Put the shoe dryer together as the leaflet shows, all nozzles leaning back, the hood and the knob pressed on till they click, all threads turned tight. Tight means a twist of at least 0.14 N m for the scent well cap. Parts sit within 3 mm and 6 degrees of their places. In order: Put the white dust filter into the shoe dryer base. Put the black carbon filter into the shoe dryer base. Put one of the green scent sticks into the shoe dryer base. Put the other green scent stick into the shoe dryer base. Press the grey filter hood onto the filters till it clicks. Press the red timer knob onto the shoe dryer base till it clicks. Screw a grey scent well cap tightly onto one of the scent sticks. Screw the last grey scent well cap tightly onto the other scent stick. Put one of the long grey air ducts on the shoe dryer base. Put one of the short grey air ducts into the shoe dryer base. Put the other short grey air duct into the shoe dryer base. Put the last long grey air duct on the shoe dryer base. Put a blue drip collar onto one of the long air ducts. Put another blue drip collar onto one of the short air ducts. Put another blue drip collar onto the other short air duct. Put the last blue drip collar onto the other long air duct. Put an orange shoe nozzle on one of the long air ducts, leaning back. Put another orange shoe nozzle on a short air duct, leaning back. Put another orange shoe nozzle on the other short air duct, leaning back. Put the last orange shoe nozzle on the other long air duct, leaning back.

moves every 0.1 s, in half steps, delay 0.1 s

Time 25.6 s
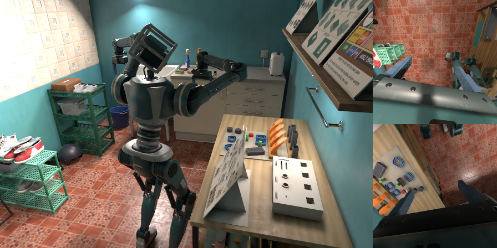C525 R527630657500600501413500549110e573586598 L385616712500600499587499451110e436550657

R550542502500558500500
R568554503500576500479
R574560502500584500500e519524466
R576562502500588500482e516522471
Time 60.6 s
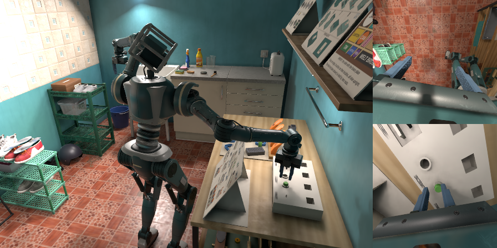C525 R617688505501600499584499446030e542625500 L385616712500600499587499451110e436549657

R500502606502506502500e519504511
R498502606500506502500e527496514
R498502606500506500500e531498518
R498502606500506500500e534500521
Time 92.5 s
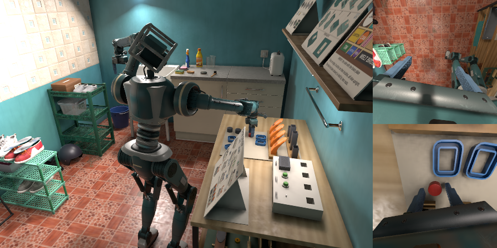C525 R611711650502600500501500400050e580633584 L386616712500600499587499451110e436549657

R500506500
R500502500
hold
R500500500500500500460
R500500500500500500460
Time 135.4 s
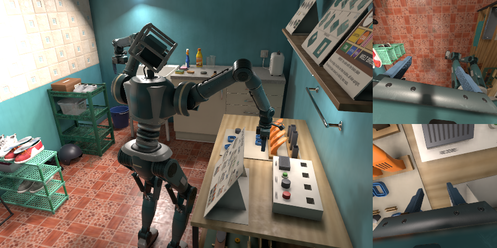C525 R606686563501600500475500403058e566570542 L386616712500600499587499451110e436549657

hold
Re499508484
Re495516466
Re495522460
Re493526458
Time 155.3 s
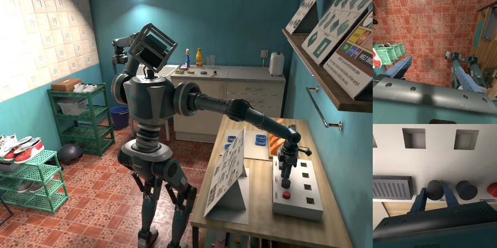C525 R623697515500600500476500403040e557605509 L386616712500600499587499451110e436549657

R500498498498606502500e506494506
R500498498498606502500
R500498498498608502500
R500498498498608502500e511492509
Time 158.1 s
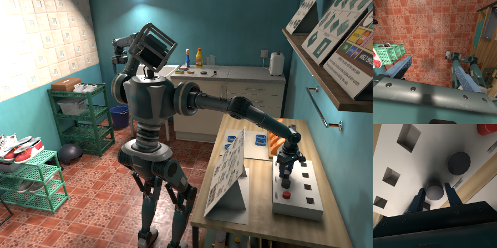C525 R623697515499600500429499430049e558604511 L386616712500600499587499451110e436549657

R500500500500394498500e491512491
R500500500500394498500
R500500500502392500500
R500500500502392500500
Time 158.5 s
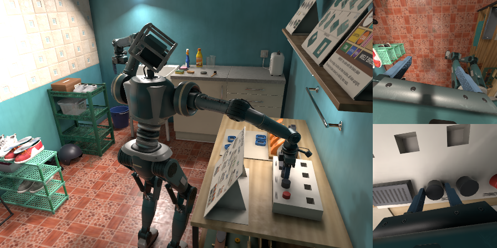C525 R623697515500600500502500400049e557606509 L386616712500600499587499451110e436549657

R500500500500392500500e494510494
R500500500500392500500
R500500500502394500500
R500502500502396500500e494512494
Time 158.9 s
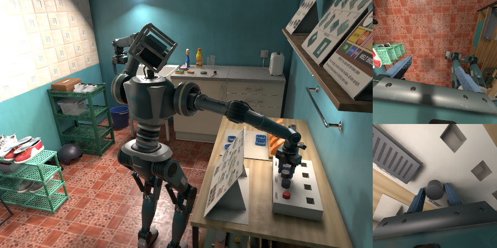C525 R623697515500600500575500434049e556608508 L386616712500600499587499451110e436549657

R500502500500402500500
R500500500500422500500
R500500500502446500500
R500500500502472500500
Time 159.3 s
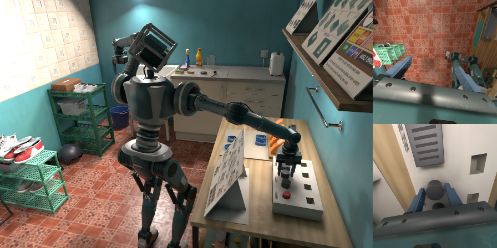C525 R623697515500600500599500488049e555609508 L386616712500600499587499451110e436549657

R500500500500492500500
hold
R500500500500500500460
R500500500500500500460
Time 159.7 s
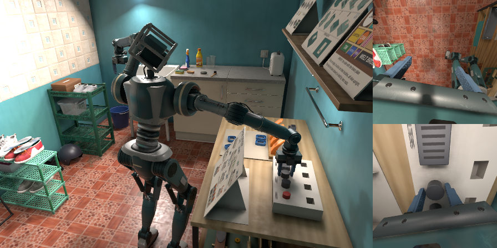C525 R623697515500600500600500491049e555609508 L386616712500600499587499451110e436549657

R500500500500500500460
R498500500500500500460
R498500500500504500500
R498500500500524500500
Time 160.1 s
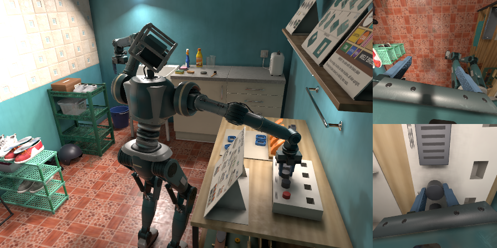C525 R623697515500600500600500491040e555609508 L386616712500600499587499451110e436549657

R500500500500548500500e500500500
R500500500498576500500
R500500500498598500500e500492502
R500500500498604502500
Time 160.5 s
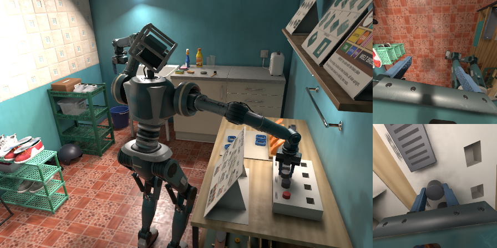C525 R623697515500600500580500440040e555608508 L386616712500600499587499451110e436549657

R500498500498606502500
R500498500498608502500e504490506
R500498500498608502500
R500498500498608502500e502494504
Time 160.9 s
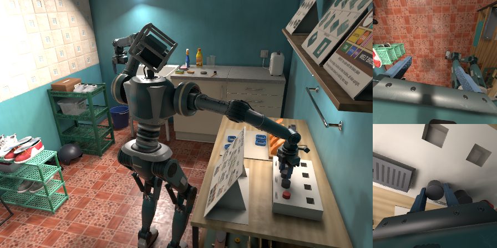C525 R623697515500600500511500401040e556606509 L386616712500600499587499451110e436549657

R500498498498606502500
R500498498498608502500
R500498498498608502500
R500498498498606502500e507490508
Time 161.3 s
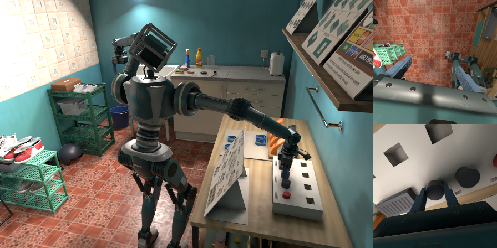C525 R623697516501600500435501424040e557604510 L386616712500600499587499451110e436549657

R500498498498606502500
R500498498498608504500e505492508
R500498498498604504500
R500498498498588504500
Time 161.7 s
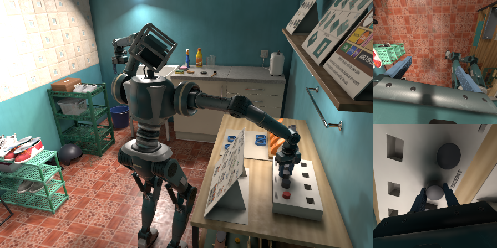C525 R623697516501600500400501494040e558602512 L386616712500600499587499451110e436549657

R500498498498570504500
R500498498500554504500
R500498498500542504500e502504502
R500498498500526504500
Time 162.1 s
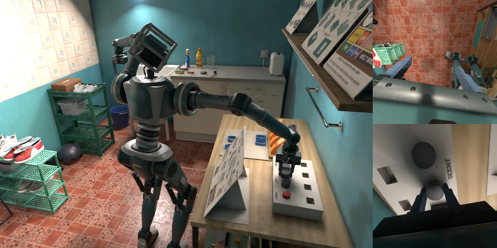C525 R623698516501600500407501537040e559601513 L386616712500600499587499451110e436549657

hold
R500500500500498500500 L500500500
hold
hold
hold
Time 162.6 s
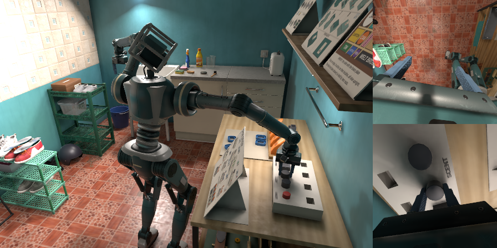C525 R623698515501600500408501538040e559601513 L386616712500600499587499451110e436549657

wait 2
R496500500
R490500503
R486500503
R482500505
R476500506
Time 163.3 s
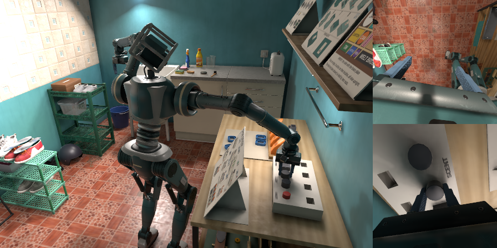C525 R623698516501600500408501538040e559600512 L386616711500600499587500451110e436549657

R473500508
R471500508
R474500506
R476500506
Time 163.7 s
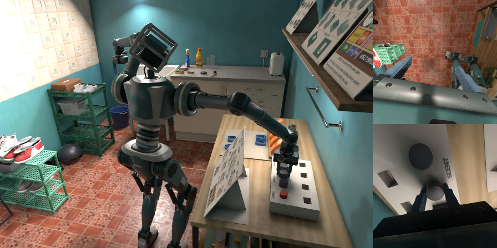C525 R620698516502600500408502538040e557599511 L386616711500600499587500451110e436549657

R473500508
R471500508
R470500506
R472500506
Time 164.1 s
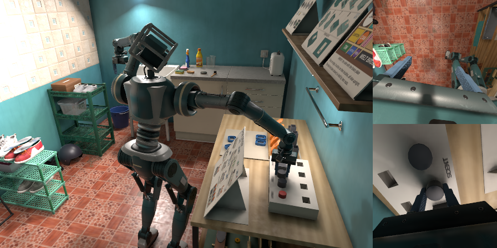C525 R618698517502600500407502537040e556597511 L386616712500600499587500451110e436549657

R468500506
R468500506
R472500506
R478500504
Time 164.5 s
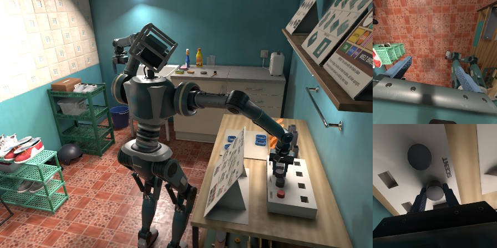C525 R616698518502600499407502536040e555596510 L386616712500600499587500451110e436549657

hold
hold
R488500501
R492500499
R492500499500506504500
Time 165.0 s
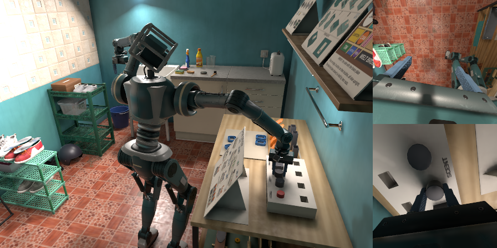C525 R615698518502600500407502536040e555596510 L386616712500600499587499451110e436549657

hold
R492500499500508502500
R500500500500500500500
hold
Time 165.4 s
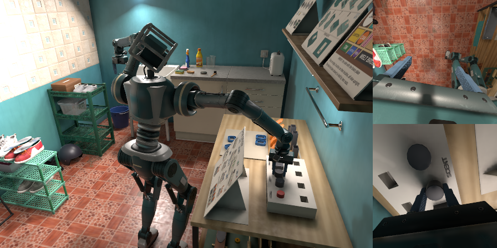C525 R615698518502600499407502537040e555596510 L386616712500600499587499451110e436549657

hold
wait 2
R500500500500500500510
R500500500500500500509
hold
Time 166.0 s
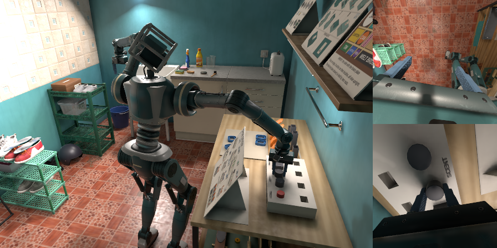C525 R615698518502600499407502537046e555596510 L386616712500600499587499451110e436549657

hold
R500490500
R500476500
R502458504500496500500
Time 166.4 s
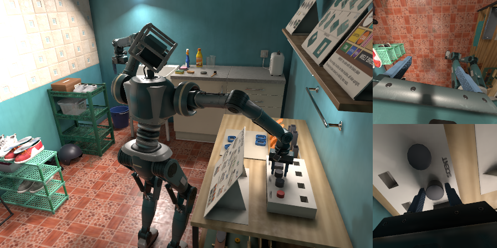C525 R616696518502600499407502537049e554595510 L386616712500600499587499451110e436549657

R505442512498492500500
R518444531494482500500
R534464555490466499500e521500516
R544480571488456499503e534514523
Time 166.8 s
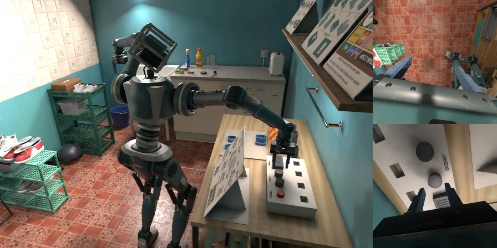C525 R618685523502600496404503526049e555591511 L385616712500600499587499451110e436549657

R546484577488452501500e540522529
R546482575486452501500
R548480574486454499500
R548480576488454497500
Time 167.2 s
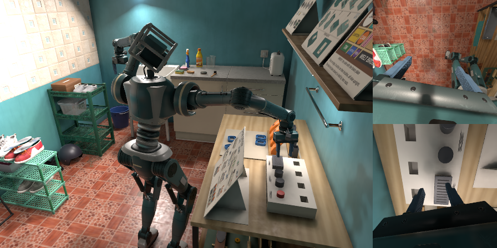C525 R627681537504599489400504494052e562595516 L386616712500600499587499451110e436549657

R548482574488454497500
R548482576488454497500
R548482578488452495500
R548480576489454493503
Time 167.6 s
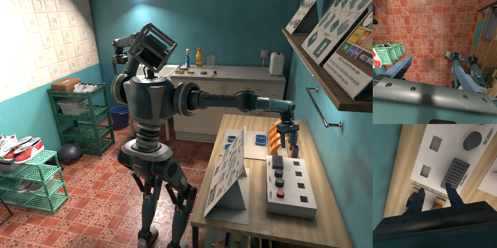C525 R639676557512597481411503455052e572606527 L386616712500600499587499451110e436549657

R550480576491454491500
R550480578491454489500
R551480582491452489500
R550480580491452489500
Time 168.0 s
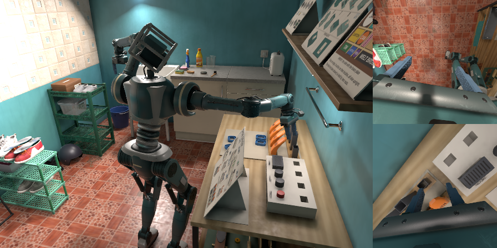C525 R650672574526595481432504427055e578617538 L386616712500600499587499451110e436549657

R550480580493454489500
R550480580493456489500e517524563
R546482575491458489500
R537496559493466490500
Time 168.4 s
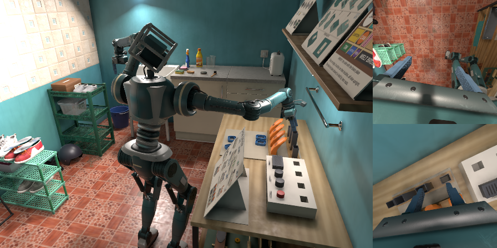C525 R659668590537592486458503409055e581622549 L386616712500600499587499451110e436549657

R523522536498478494500
R511534515
R504530504500496498500
R500516500
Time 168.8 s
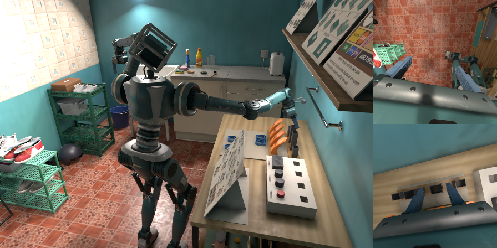C525 R665672599543590490475501403055e583625557 L386616712500600499587499451110e436549657

hold
R500502500
hold
hold
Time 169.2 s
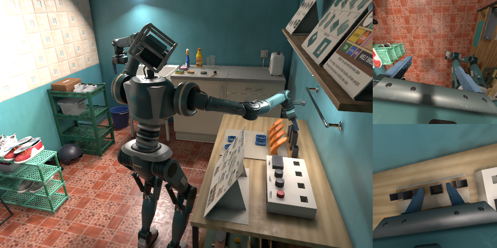C525 R665674599544589490476501403055e582625556 L386616712500600499587499451110e436549657

R504510498500502504500
R508522495502502506500
R508536497
R504546500
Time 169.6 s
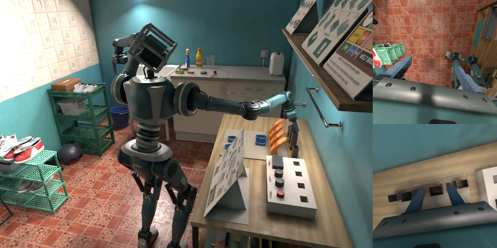C525 R666676598541590490475501403055e583626558 L386616712500600499587499451110e436549657

R500548502
R500546502
R500534500
R500520500
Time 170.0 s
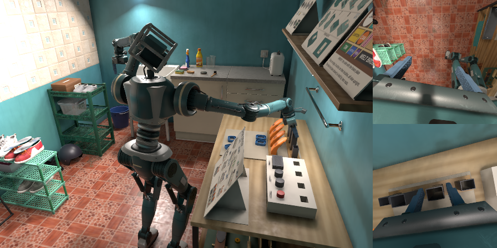C525 R666687598541591491475501403055e582630560 L386616712500600499587499451110e436549657

R500508500
R500502500
hold
R500500500500500500460
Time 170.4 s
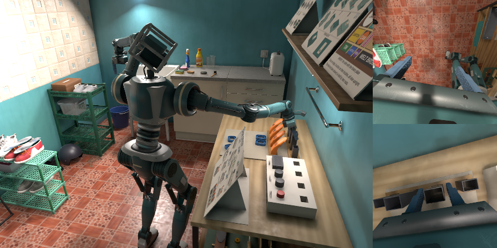C525 R666689598541591491475501403055e582631561 L386616712500600499587499451110e436549657

R500500500500500500460
R500500500500500500460
R500500500500500500460
R500500500500500500490
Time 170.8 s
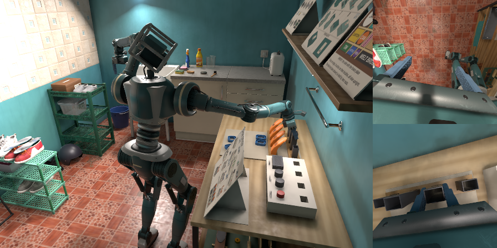C525 R666689598541591491475501403040e582631561 L386616712500600499587499451110e436549657

R500500500500500500490
R500500500500500500490
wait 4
R500484500
R500466500
R500446500
R498430498
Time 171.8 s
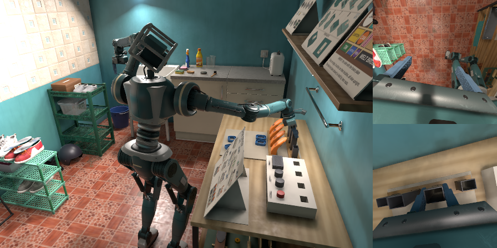C525 R666685598541591491475501403039e582629560 L386616712500600499587499451110e436549657

R497414490
R492410477
R484436445
R477466416
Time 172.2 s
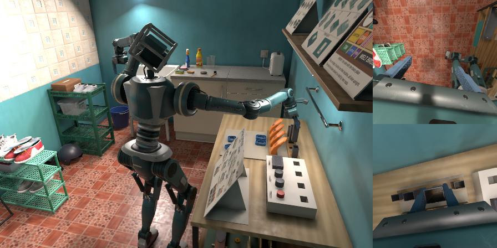C525 R665668596541591491475501403039e583623556 L386616712500600499587499451110e436549657

R472488402
R470500400
R470502398498500502500
R472502398
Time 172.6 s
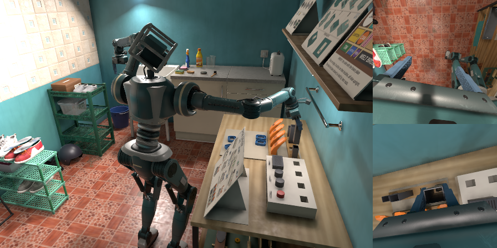C525 R660663576542590491475502403039e577613535 L386616712500600499587499451110e436549657

R472502398
R472502398e452448446
R470502398e452458452
R470502400e453464458
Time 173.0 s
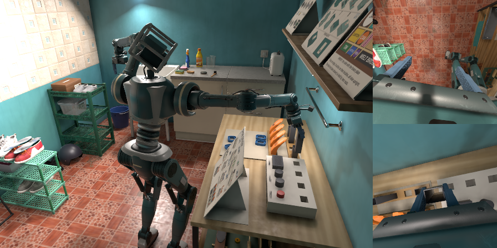C525 R653664550542590490475501403039e564597518 L386616712500600499587499451110e436549657

R472500400e453470462
R472500400500502500500e453478464
R472502398
R472502400
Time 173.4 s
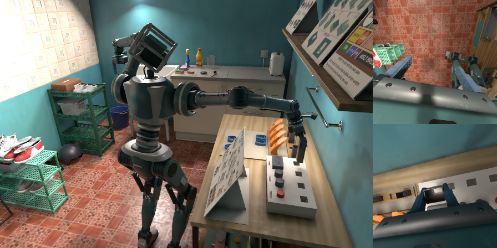C525 R648664531542590490475501403039e556593512 L386616712500600499587499451110e436549657

R472500400
R472500400
R472502400e462514471
R472502400
